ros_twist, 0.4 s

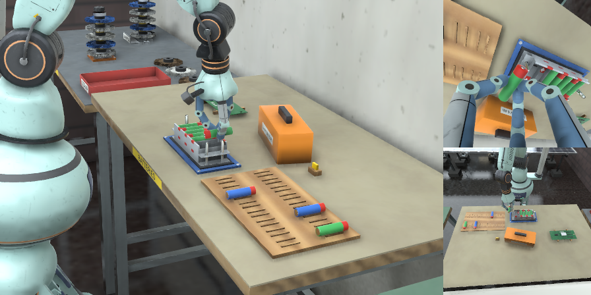R 358 -97 104, 11 14 -98, 10 98 15, 11, tips 0 -24 147, 6 5 146, -6 5 145. Base. Camera -205 -1324 629, 39 83 -39, 91 -42 2

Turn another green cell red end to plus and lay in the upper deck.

twist: {linear: {x: 0.009, y: 0.154, z: -0.033}, angular: {x: 0.01, y: 0.00, z: 0.19}}
gripper: {position: 0.000}
thumb: {thumb_x: 0.000, thumb_y: 0.000, thumb_z: 0.000}
index: {index_x: 0.000, index_y: 0.000, index_z: 0.000}
middle: {middle_x: 0.000, middle_y: 0.000, middle_z: 0.000}
cmd_vel: {linear: {x: 0.000, y: 0.000}, angular: {z: 0.000}}
